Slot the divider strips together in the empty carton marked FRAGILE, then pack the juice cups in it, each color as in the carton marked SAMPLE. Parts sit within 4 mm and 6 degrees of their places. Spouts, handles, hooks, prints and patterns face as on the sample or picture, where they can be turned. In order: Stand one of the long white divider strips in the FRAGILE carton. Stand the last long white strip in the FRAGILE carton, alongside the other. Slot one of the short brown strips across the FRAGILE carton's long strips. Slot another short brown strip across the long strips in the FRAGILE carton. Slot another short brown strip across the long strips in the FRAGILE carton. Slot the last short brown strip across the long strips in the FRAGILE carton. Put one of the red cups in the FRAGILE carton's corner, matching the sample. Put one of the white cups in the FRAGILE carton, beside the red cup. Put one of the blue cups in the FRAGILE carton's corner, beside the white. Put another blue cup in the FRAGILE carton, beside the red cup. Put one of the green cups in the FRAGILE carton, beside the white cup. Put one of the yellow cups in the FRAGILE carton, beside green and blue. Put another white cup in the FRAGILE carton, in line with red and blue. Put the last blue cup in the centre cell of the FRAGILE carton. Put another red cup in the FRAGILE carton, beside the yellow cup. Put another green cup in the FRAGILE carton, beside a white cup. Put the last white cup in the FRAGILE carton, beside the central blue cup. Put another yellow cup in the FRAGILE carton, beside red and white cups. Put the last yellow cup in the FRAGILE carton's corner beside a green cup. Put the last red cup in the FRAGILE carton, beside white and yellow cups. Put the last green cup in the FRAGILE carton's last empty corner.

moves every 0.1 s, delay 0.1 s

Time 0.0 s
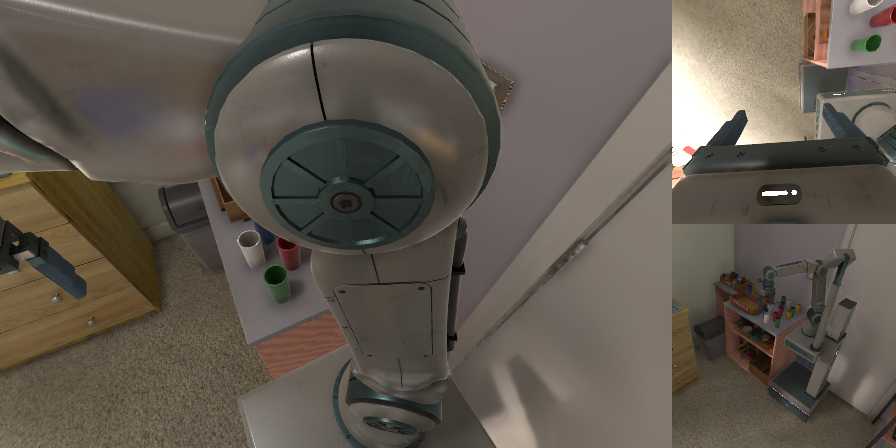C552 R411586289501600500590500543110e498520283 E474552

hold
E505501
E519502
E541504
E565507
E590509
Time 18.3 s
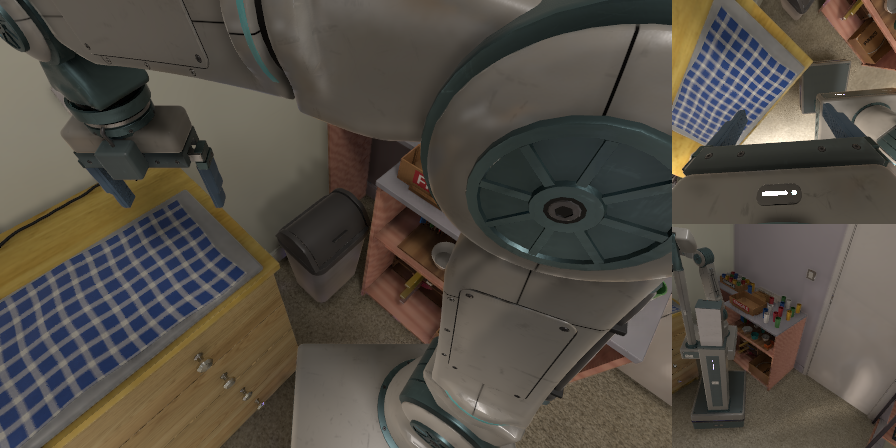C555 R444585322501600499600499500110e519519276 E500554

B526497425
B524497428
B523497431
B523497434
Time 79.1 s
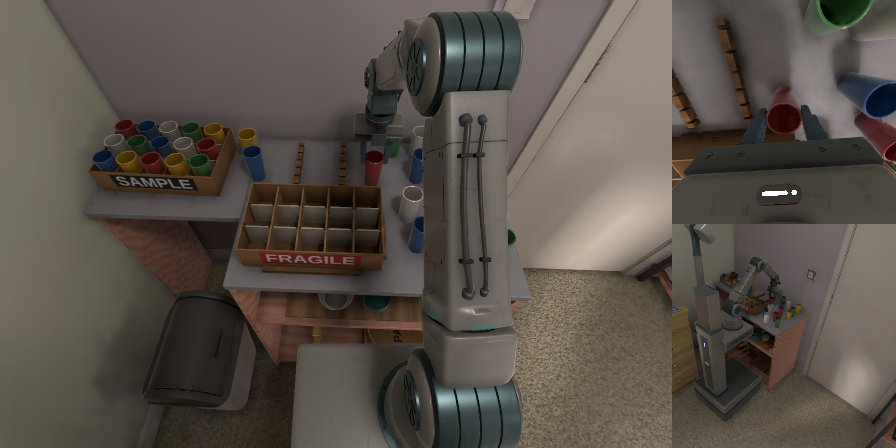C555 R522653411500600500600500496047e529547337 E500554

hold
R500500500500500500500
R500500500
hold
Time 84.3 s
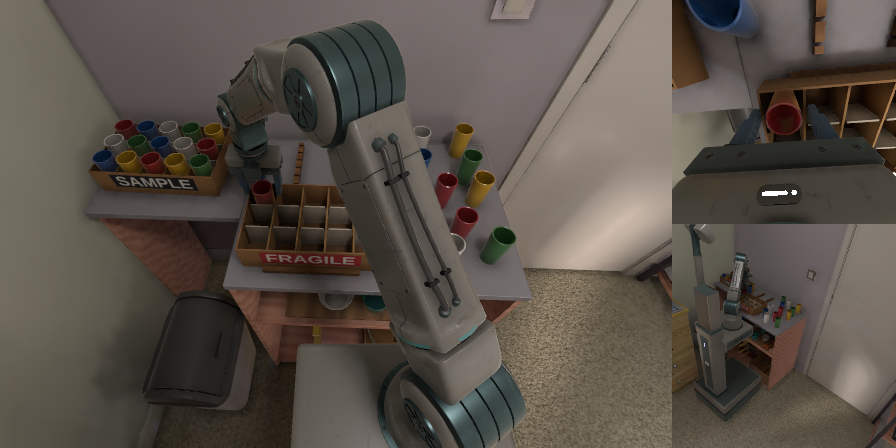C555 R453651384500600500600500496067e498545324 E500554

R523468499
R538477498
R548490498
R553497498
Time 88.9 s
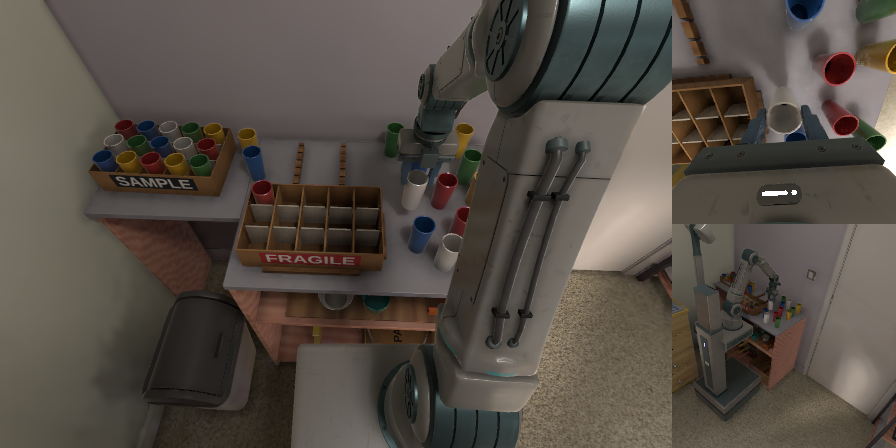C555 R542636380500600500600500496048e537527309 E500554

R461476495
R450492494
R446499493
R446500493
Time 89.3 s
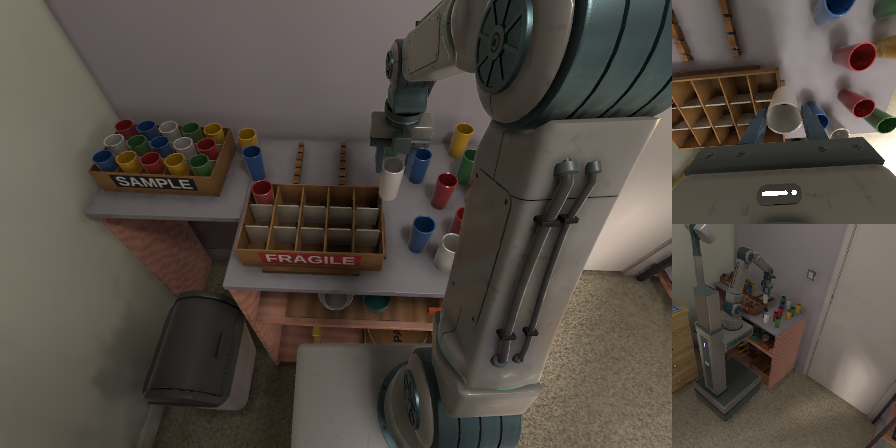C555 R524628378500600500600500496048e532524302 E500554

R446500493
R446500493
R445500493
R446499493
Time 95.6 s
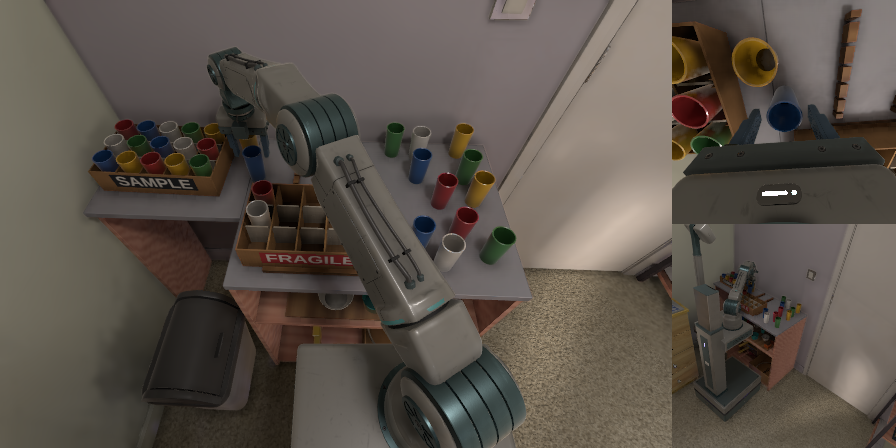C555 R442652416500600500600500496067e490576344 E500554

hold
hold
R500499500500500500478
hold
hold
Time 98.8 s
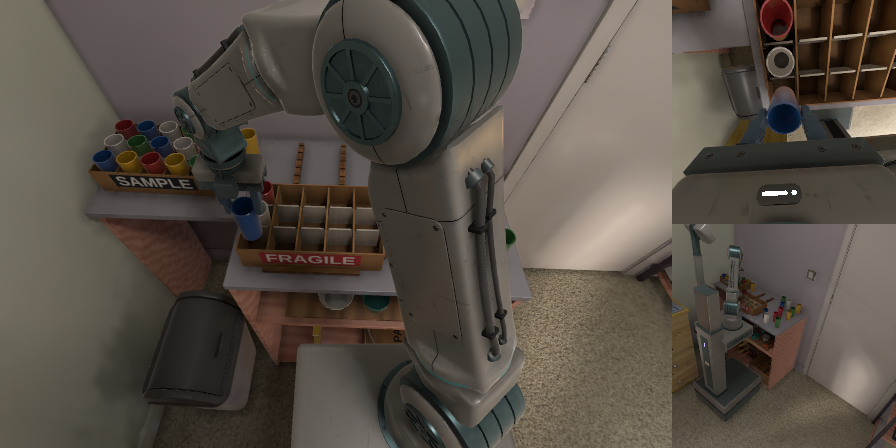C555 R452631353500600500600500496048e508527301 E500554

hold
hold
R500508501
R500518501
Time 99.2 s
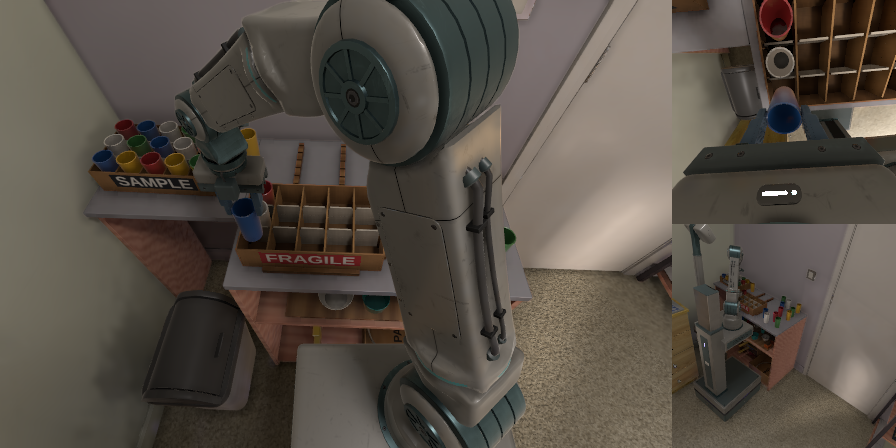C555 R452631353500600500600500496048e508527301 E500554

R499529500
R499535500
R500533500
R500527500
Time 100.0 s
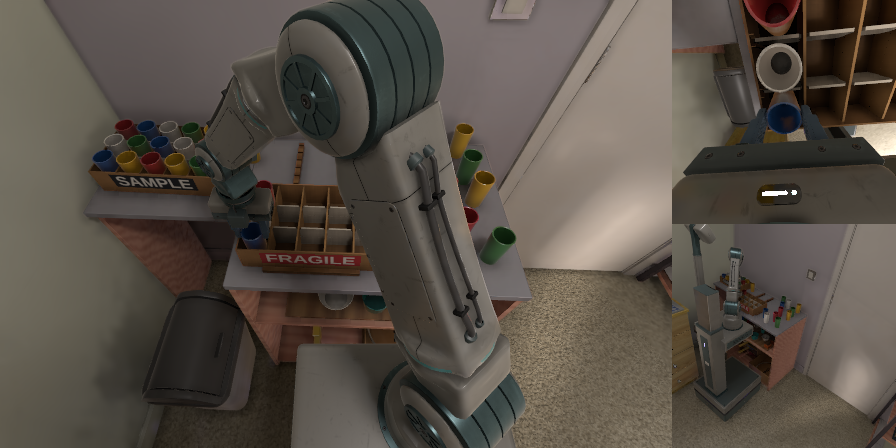C555 R452652353500600500600500496048e501534309 E500554

hold
R501502500500500500519
hold
hold
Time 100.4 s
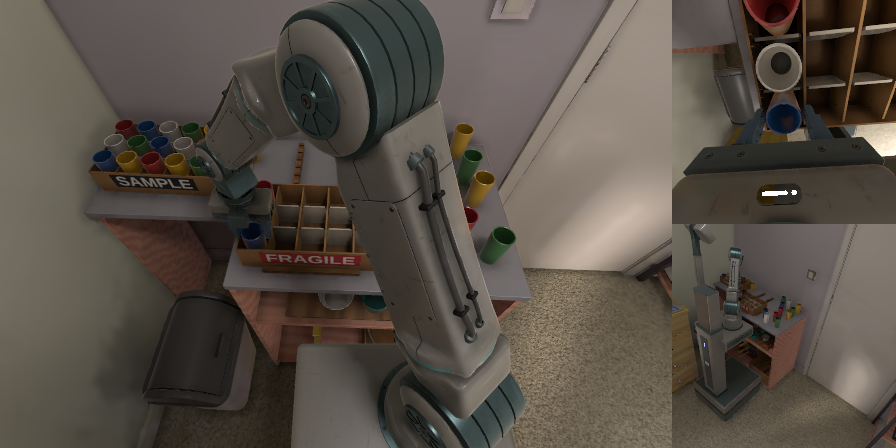C555 R452652353500600500600500496066e501534309 E500554

hold
hold
hold
R500489500
R502478500
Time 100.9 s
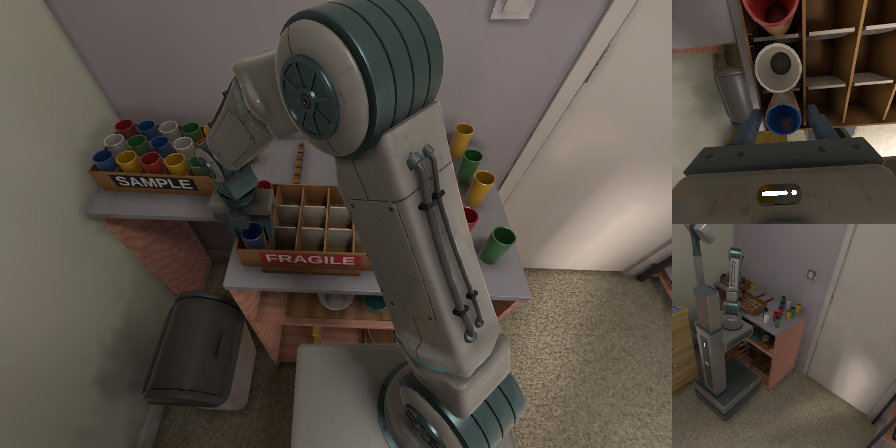C555 R452652353500600500600500496067e501534309 E500554

R513470500
R527469501
R542478502500499500500
R552491503500497500500
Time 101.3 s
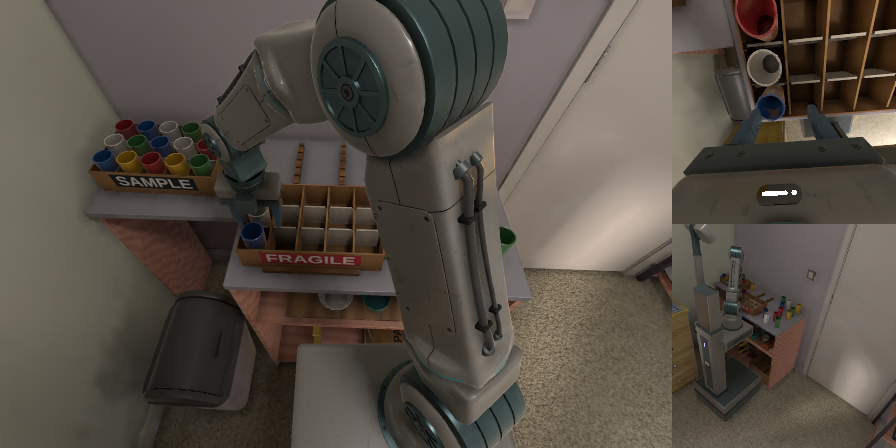C555 R459640354500600500600500496067e507528304 E500554

R556499503500497499500
R556500503500497499500
R556500503500497500500
R557500503500497500500
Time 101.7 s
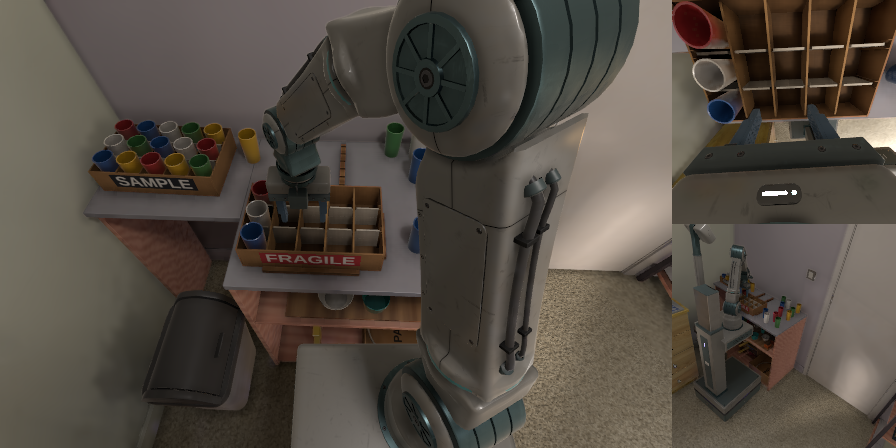C555 R483639355500600500600500501067e519523298 E500554

R557500503499497499500
R556500503500497499500
R556500504500497500500
R557499503500497500500
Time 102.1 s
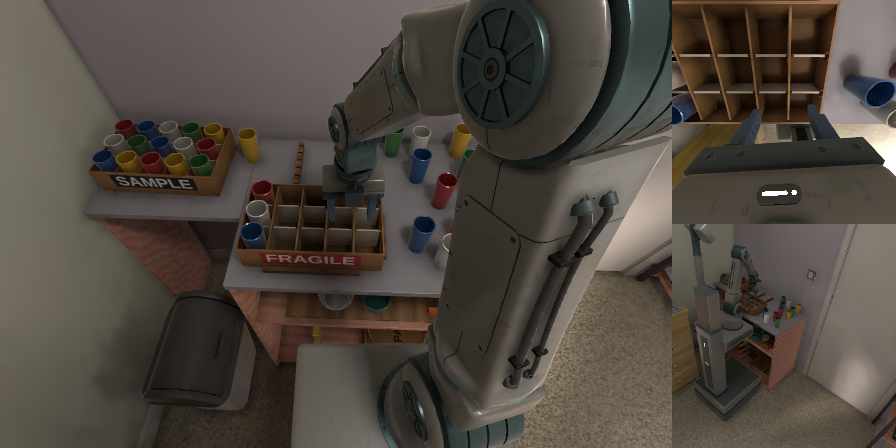C555 R508639356500600500600500505067e527521293 E500554

R557500503500497499500
R556500503500497499500
R554502503500497499500
R550504503
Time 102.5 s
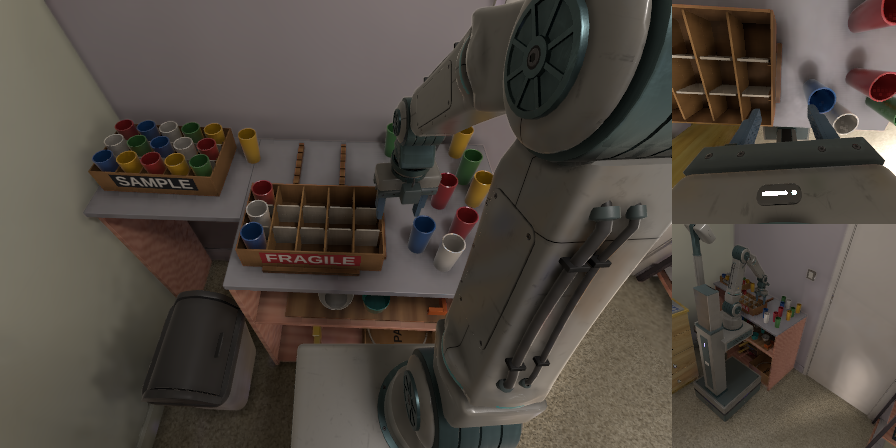C555 R532639357499600500600501510067e533520292 E500554

R536509502500499499500
R522512501
R509509500
hold
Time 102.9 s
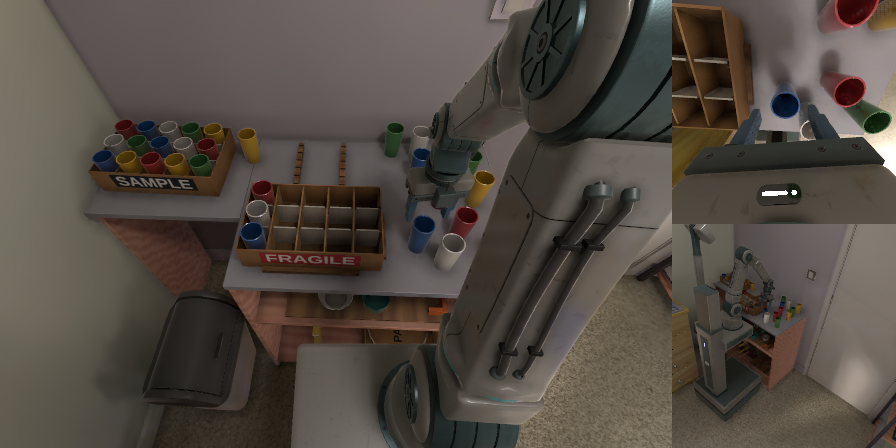C555 R546643358500600500599500511067e536521295 E500554

R500500500500500500500
hold
hold
R499505500
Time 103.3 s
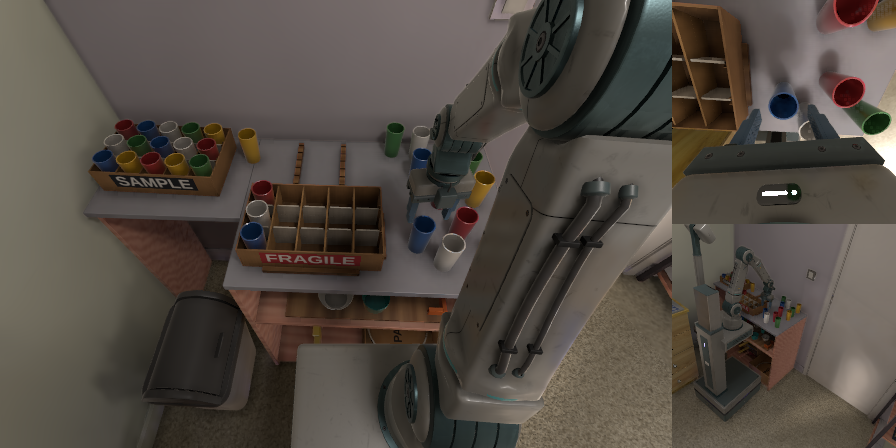C555 R546643358500600500599500511067e537522296 E500554

R499511500
R500517501
R500519501
R500517500
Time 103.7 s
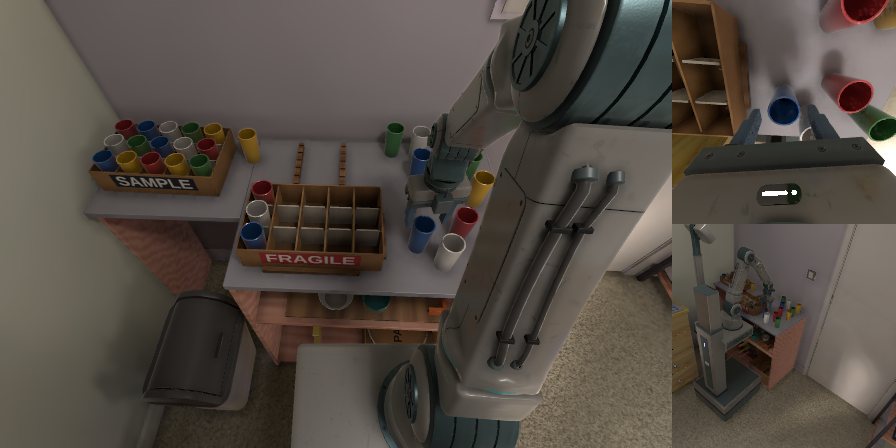C555 R546648358500600500599500511067e537523299 E500554

R500512500
R500507500
hold
hold
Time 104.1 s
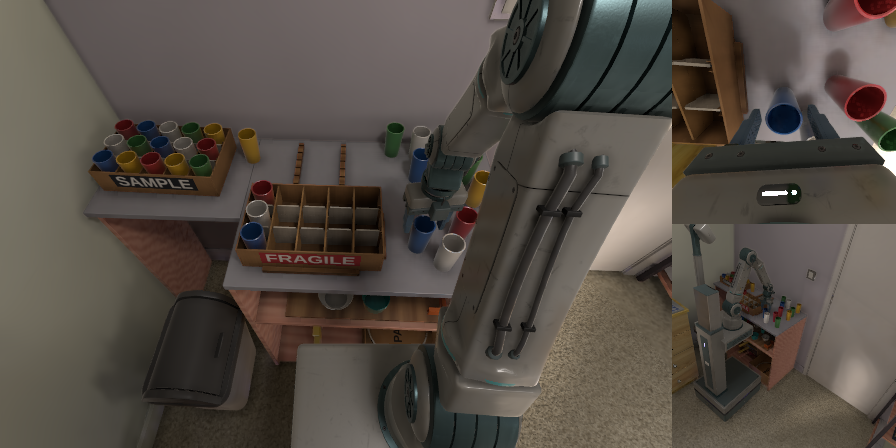C555 R546653358500600500599500511067e537524304 E500554

hold
R500500500500500500478
hold
hold
hold
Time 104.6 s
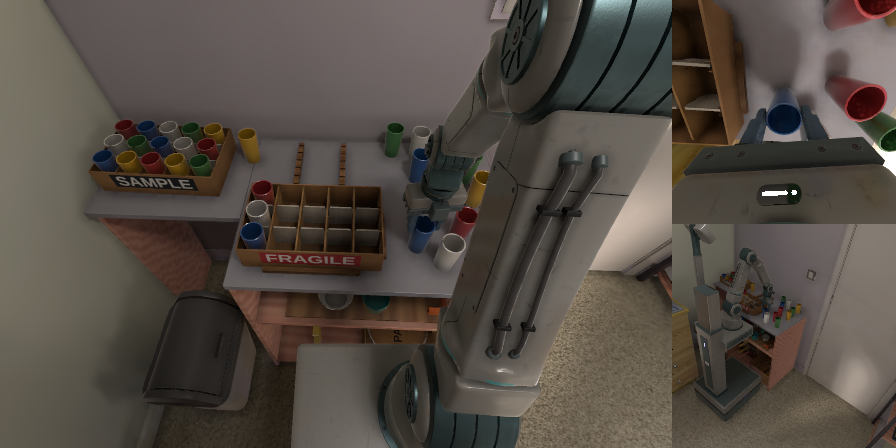C555 R546653358500600500599500511049e537525304 E500554

hold
R500500500500500500494
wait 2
R500489500
R500477500
R500463499
R498454500500499500500
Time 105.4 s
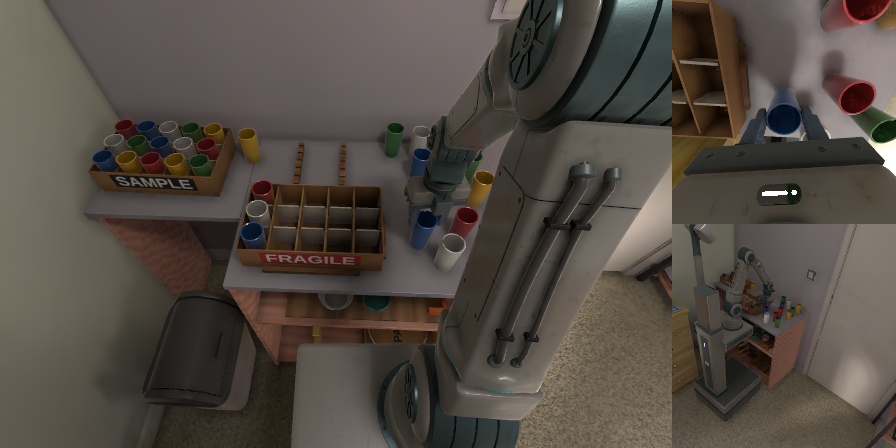C555 R546646358500600500599500511049e537523300 E500554

R488453504500498500500
R475461509500496500500
R461478513500492500500
R451492516500488500500
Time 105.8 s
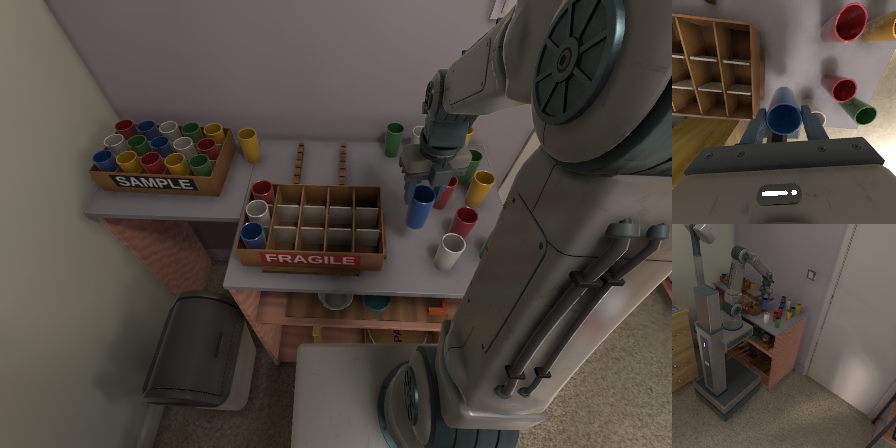C555 R538628361500600500599500516049e535520288 E500554

R447499518500486500500
R447500518500486500500
R447500517500486501500
R447500518500486501500
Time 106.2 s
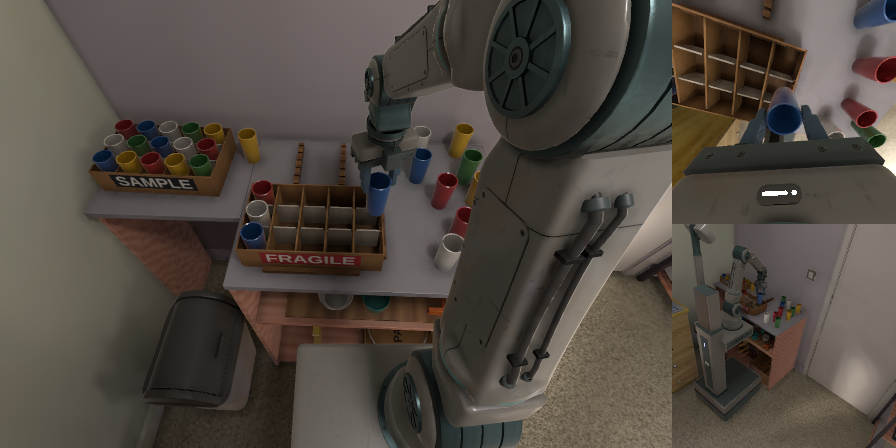C555 R516628368501600500594499535049e531521294 E500554

R447500518500486500500
R447500517500486500500
R448499517500486501500
R448499517500486501500
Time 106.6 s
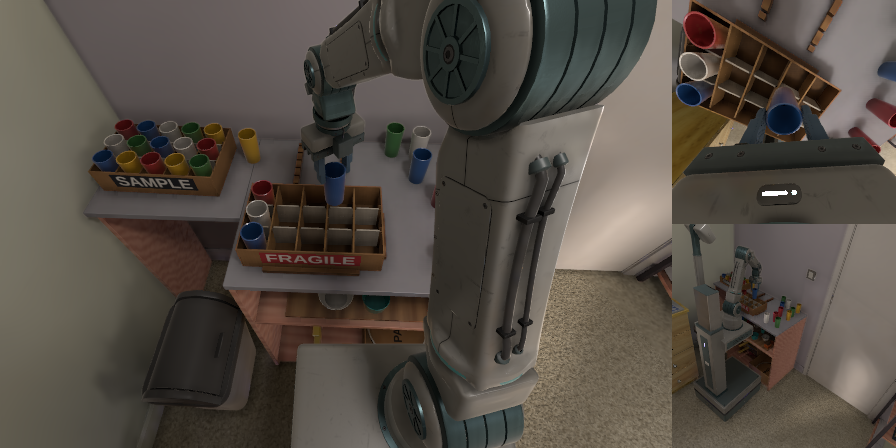C555 R493628376500600500584500554049e525525304 E500554

R450500517501488500500
R454502516501491500500
R465506511500494501500
R479509507
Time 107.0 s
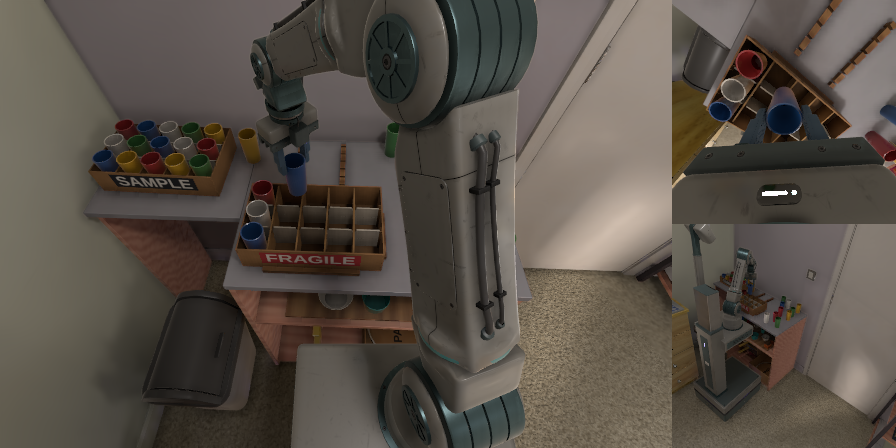C555 R472628382500600500574500567049e516531314 E500554

R492507503
R498502501
hold
hold
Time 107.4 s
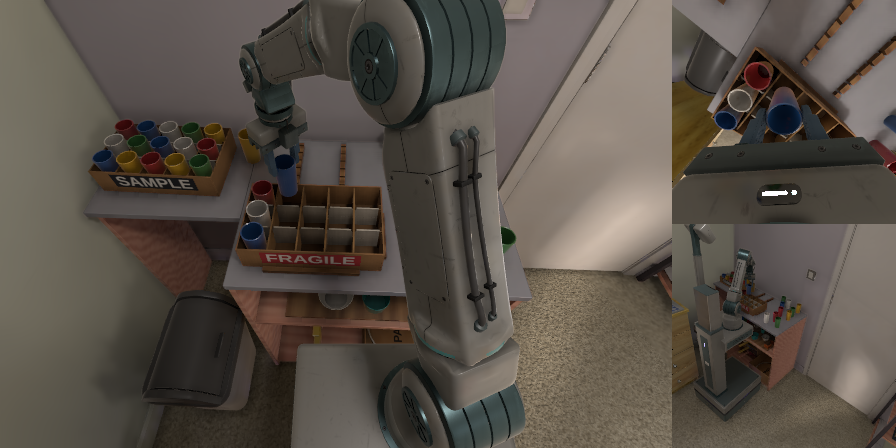C555 R468631384500600500573500568049e513534318 E500554

R501508499
R500518499
R500529499
R500535500
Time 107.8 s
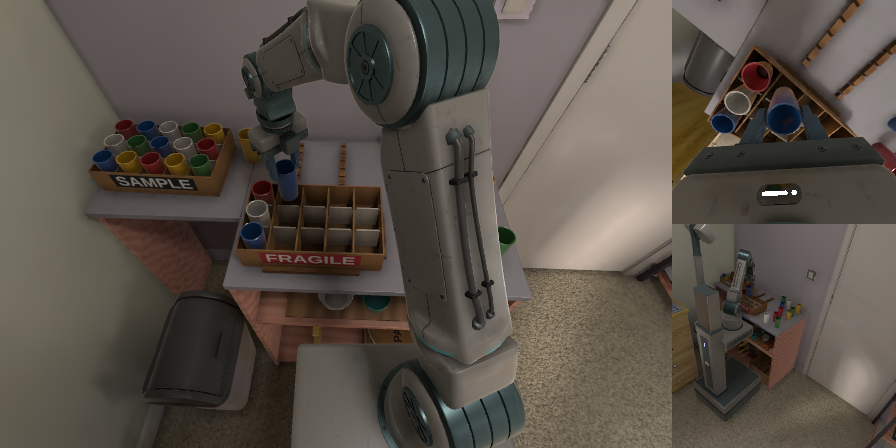C555 R468636384500600500573500568049e513535319 E500554

R500533500
R500527500
R500520500
R500514500
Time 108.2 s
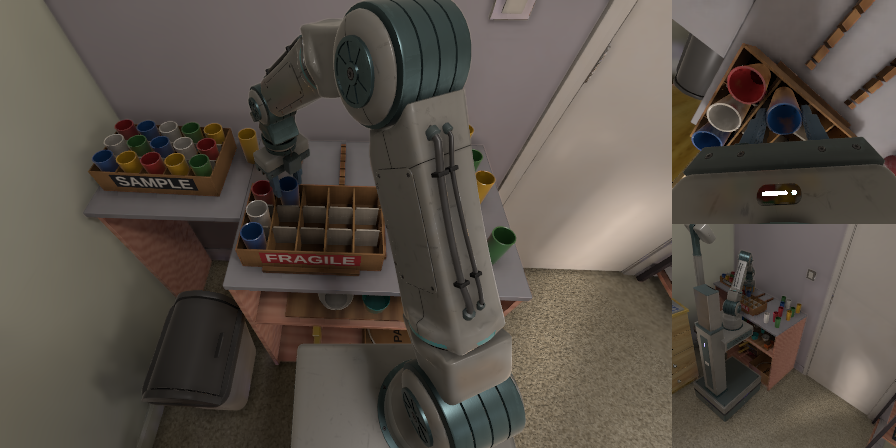C555 R469649384500600500573500568049e510539324 E500554

R500506499
R500502499
hold
hold
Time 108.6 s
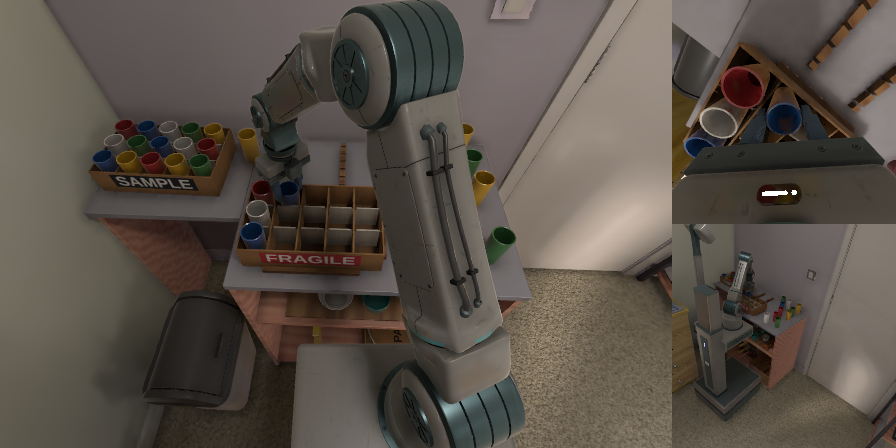C555 R469652383500600500573500568049e510541325 E500554

R500500500500500500518
hold
hold
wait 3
R500489500
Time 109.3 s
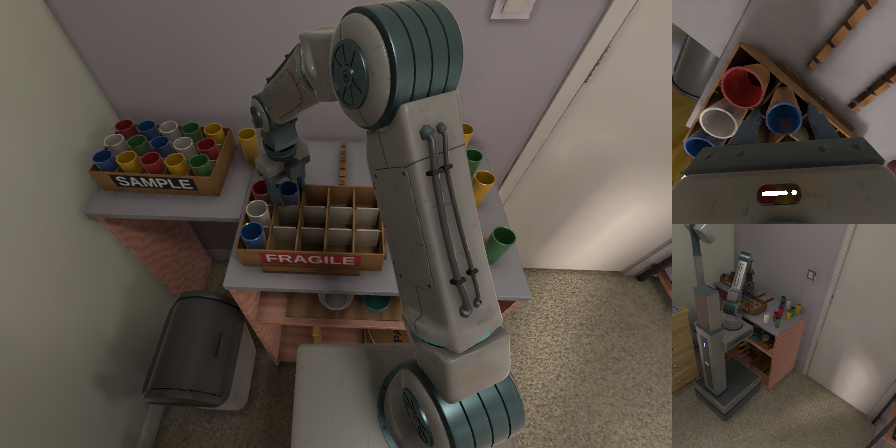C555 R469652383500600500573500568067e510541325 E500554

R502479501
R510470507
R519469515
R531479525501500501500
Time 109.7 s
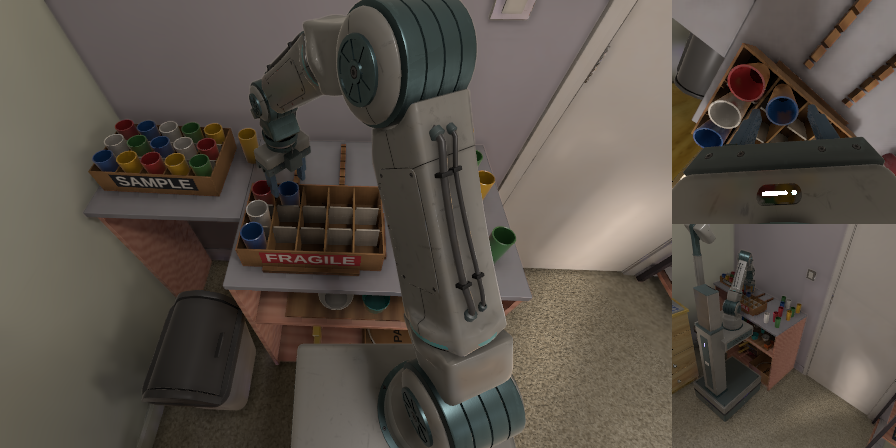C555 R470644385500600500573500568067e512538323 E500554

R539491531502500502500
R542498534503500502500
R542499534503500502500
R542499534503500503500
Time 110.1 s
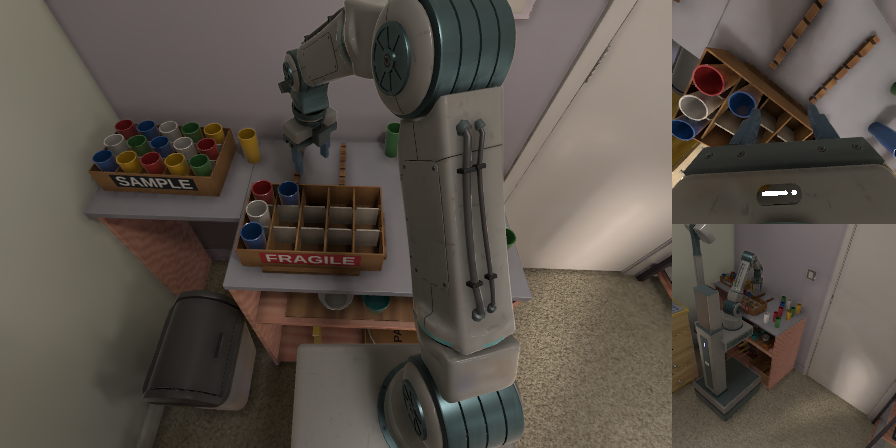C555 R485639397497600503573500568067e520538325 E500554

R543500534503500503500
R542501534504500503500
R541500534504500503500
R542499534503500503500
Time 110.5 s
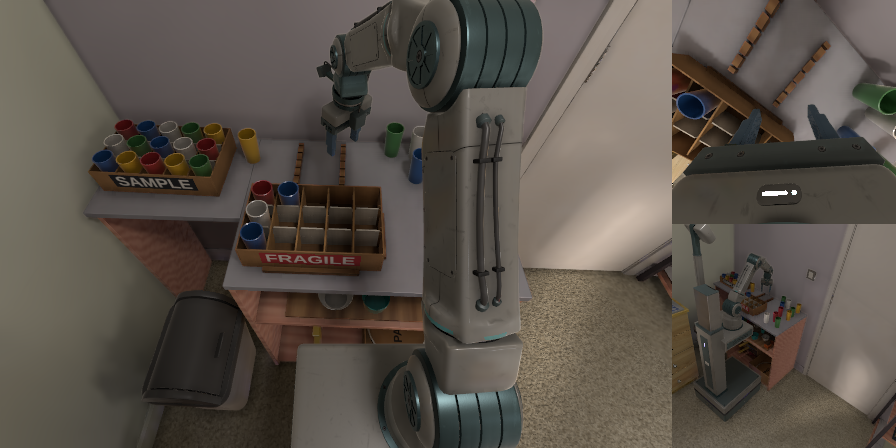C555 R503639411493599507573500568067e529541331 E500554

R543499535503500502500
R542500535504501502500
R541500534504501503500
R541501532503500503500
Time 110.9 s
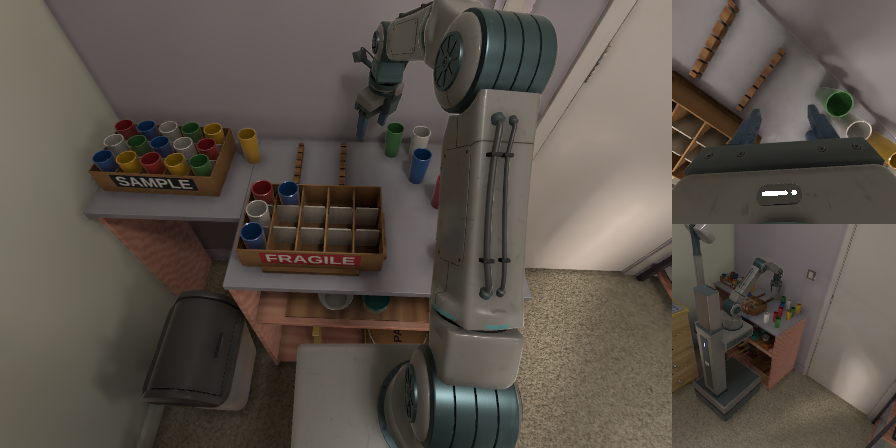C555 R521638426489599512573500568067e538548338 E500554

R538504529502500502500
R527508522
R516510513501500500500
R507507506
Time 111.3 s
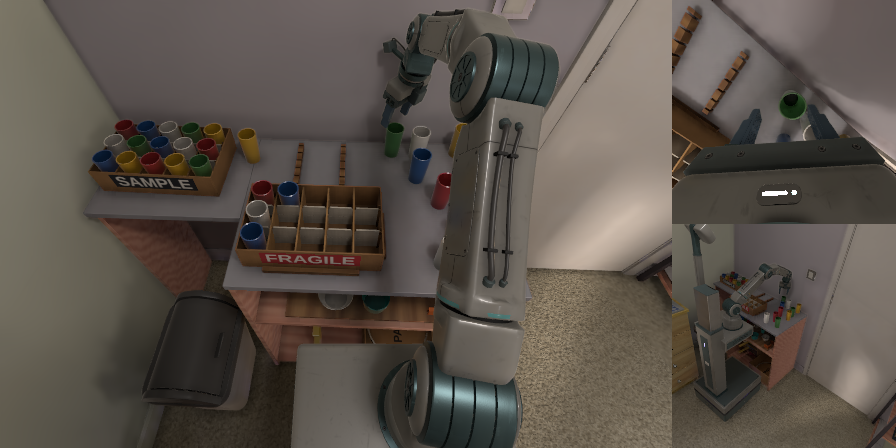C555 R537640438486598515573501568067e546558345 E500554

hold
hold
hold
R499505500
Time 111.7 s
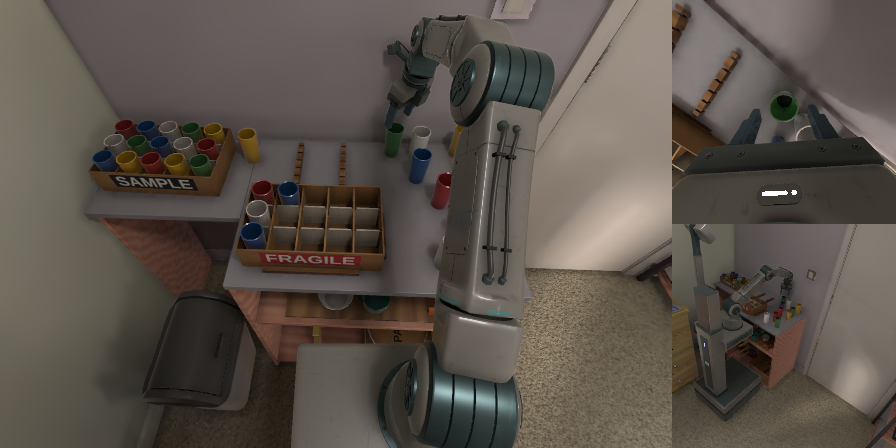C555 R538642440486598515573500568067e547560346 E500554

R498511501
R498517501
R499520501
R500518500
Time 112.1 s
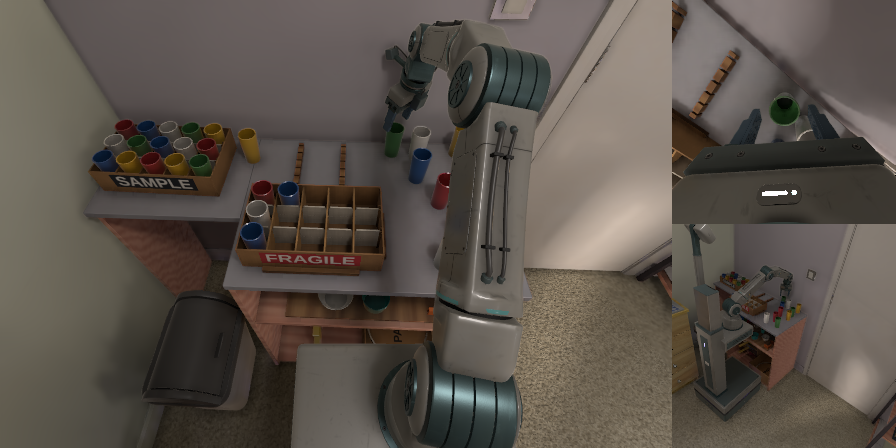C555 R538646440486598515573500568067e547561347 E500554

R500513500
hold
R500502500
hold
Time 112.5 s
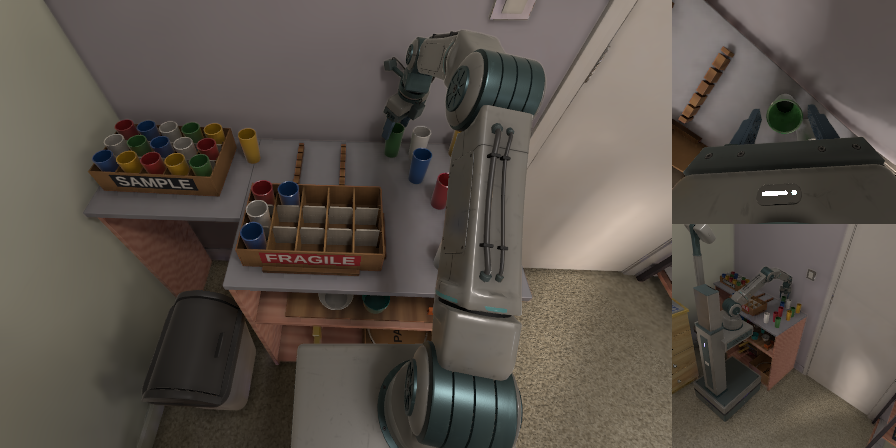C555 R538652440486598515573500568067e547563349 E500554

hold
R500500500500500500478
hold
hold
hold
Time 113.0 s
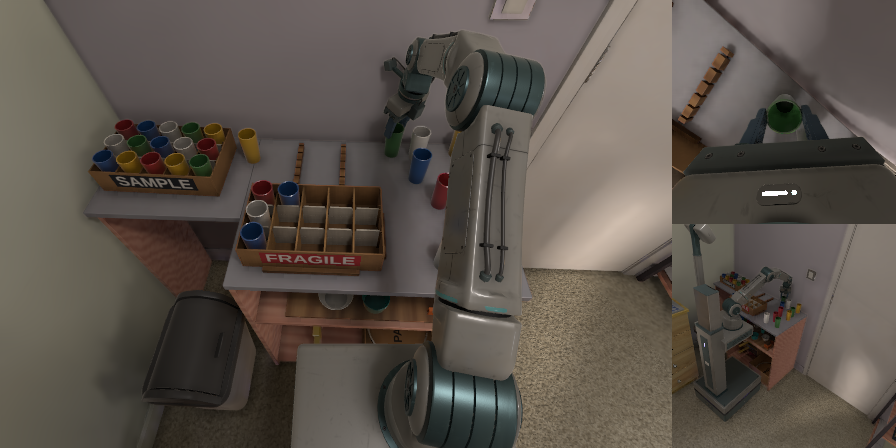C555 R538652440486598515573500568048e547563349 E500554

hold
R500500500500500500496
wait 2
R500490500500500500504
R500479500
R500464500
R500455499
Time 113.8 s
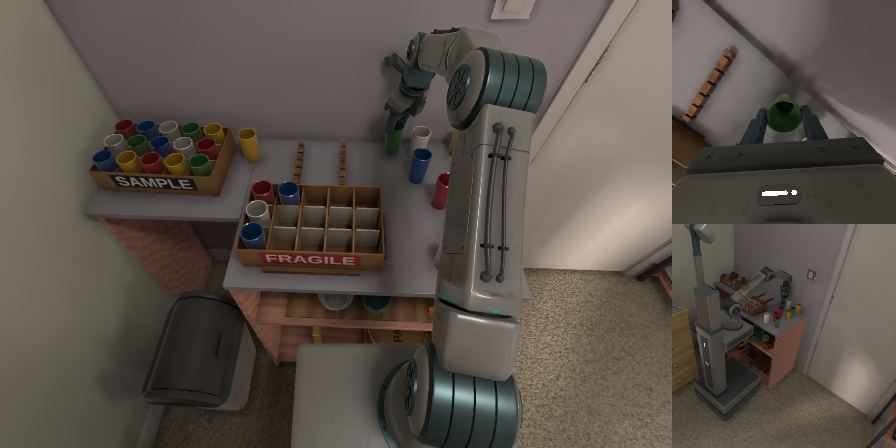C555 R538648440486598515573500568048e547562348 E500554

R499449499
R496450496
R484464484
R472479472
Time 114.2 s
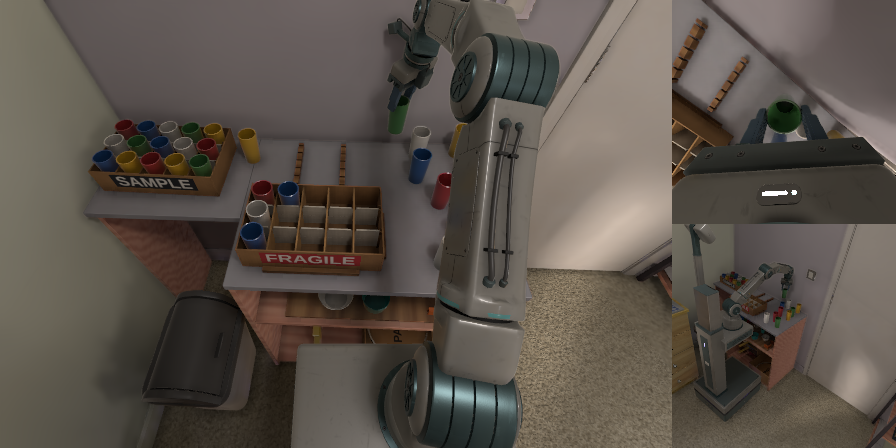C555 R537628440486598515573500568048e546556344 E500554

R465491464
R464497462
R463500461
R463500461
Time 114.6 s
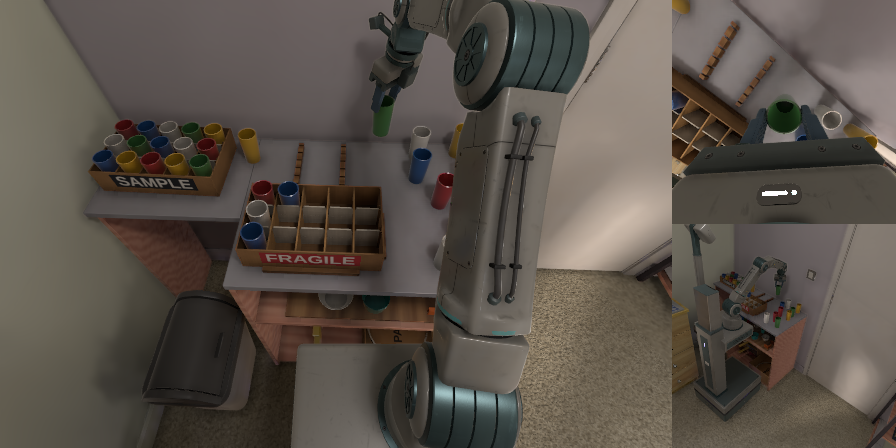C555 R524622426486598515574500568048e540542332 E500554

R463500462
R463500462
R463500462
R463499462
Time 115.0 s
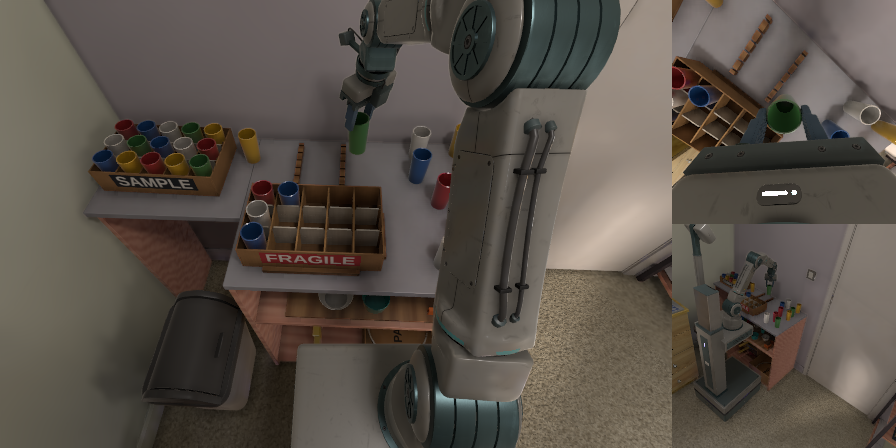C555 R508623409486598515574500568048e534533320 E500554

R464499462
R464500462
R463500462
R463500462
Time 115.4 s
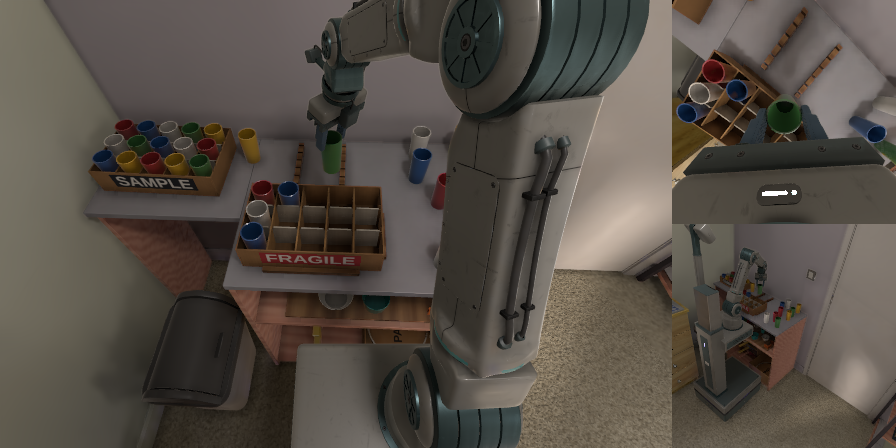C555 R492623393486598515574500568048e529527310 E500554

R463499462
R463500463
R466506465
R471512470
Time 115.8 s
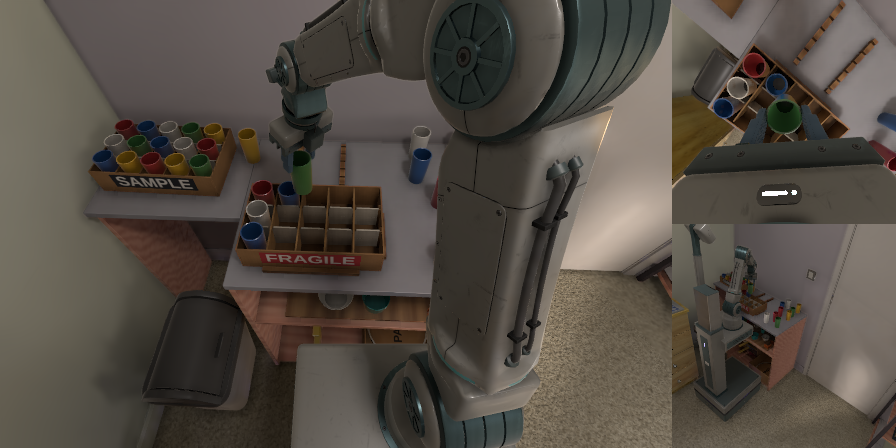C555 R476623377486598515574500568048e524524301 E500554

R483517482
R493518493
R499512499
hold
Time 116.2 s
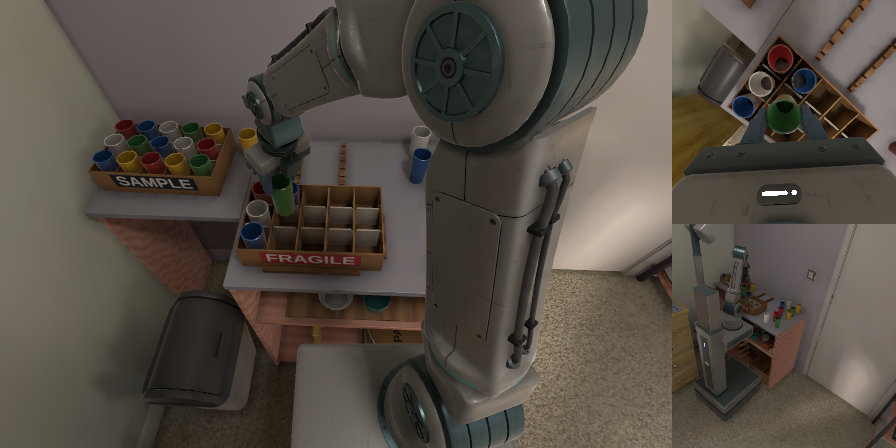C555 R467629368486598515574500568048e521524300 E500554

hold
hold
R500508500
R500517500
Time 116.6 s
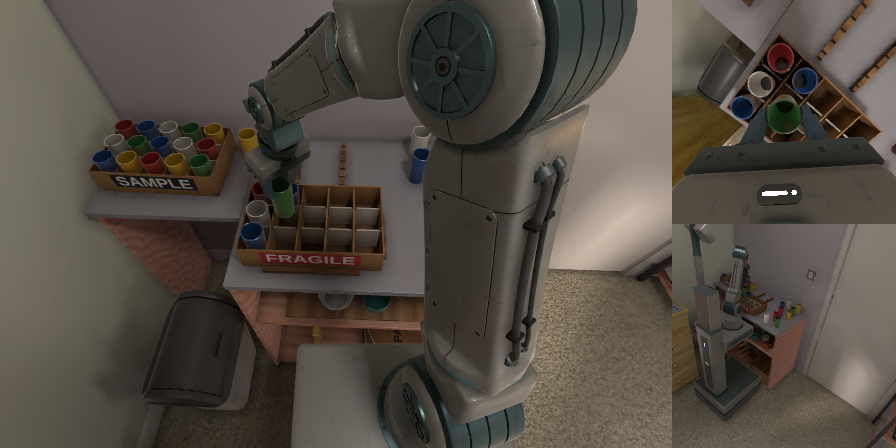C555 R467630368486598515574500568048e521524301 E500554

R500529500
R500535500
R500534500
R500527500
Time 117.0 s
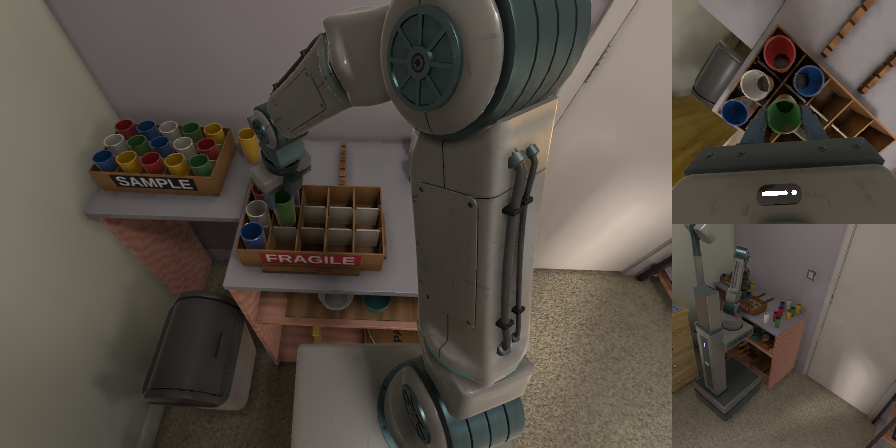C555 R467642368486598515574500568048e518527307 E500554

R501520500
R501514500
R500507500
hold
